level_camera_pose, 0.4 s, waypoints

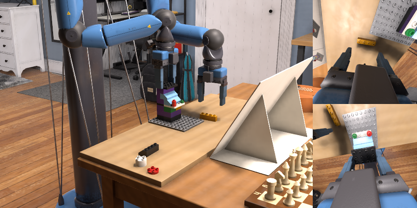R 27 402 1478, -1 100 0, -62 0 -78, 63. L 196 471 1485, 0 100 1, -84 0 54, 76. Base. Camera 561, 0 31 95, 100 1 0
R507600619499600500438500422063 L549618621500600501416500554076 B500500500

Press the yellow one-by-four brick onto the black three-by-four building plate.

R507599619499600500438499422073 L548618621
